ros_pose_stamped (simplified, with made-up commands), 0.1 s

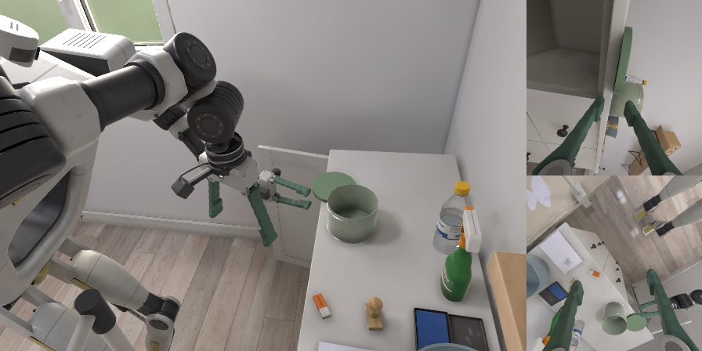R 512 9 1105, 0 0 -100, -91 42 0, 124. L 568 398 806, 96 -30 0, 0 0 100, 40. Camera 729 -461 1644, -24 73 -64, 97 23 -11
right_pose: {position: {x: 0.5123, y: 0.0089, z: 1.1051}, orientation: {x: -0.540, y: 0.842, z: -0.001, w: 0.001}}
right_gripper: {position: 0.1240}
left_pose: {position: {x: 0.5678, y: 0.3976, z: 0.8063}, orientation: {x: 0.570, y: 0.420, z: 0.419, w: 0.568}}
left_gripper: {position: 0.0400}

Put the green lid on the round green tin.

right_pose: {position: {x: 0.5123, y: 0.0090, z: 1.1050}, orientation: {x: -0.540, y: 0.842, z: -0.001, w: 0.001}}
left_pose: {position: {x: 0.5769, y: 0.4050, z: 0.8064}, orientation: {x: 0.568, y: 0.422, z: 0.417, w: 0.570}}
left_gripper: {position: 0.0370}
